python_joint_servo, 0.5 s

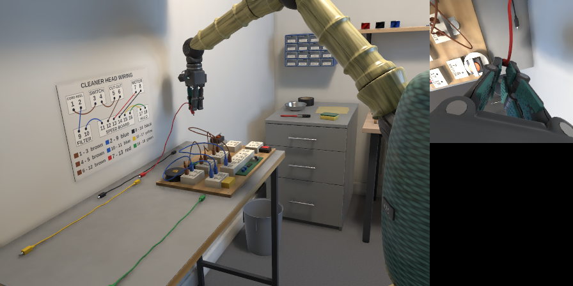R joints 149 28 -28 75 -5 -63 -72, 703 -743 194, 4 0 -100, 59 -80 2, 11. Torso joints 476. Camera 500 701 499, 9 -95 -31, -100 -7 -6
arm.servo_j([2.606, 0.484, -0.493, 1.310, -0.095, -1.107, -1.265])
arm.gripper.move(0.011)
torso.move(0.476)

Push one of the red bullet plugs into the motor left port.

arm.servo_j([2.838, 0.534, -0.666, 1.527, 0.063, -0.864, -1.072])
arm.gripper.move(0.000)
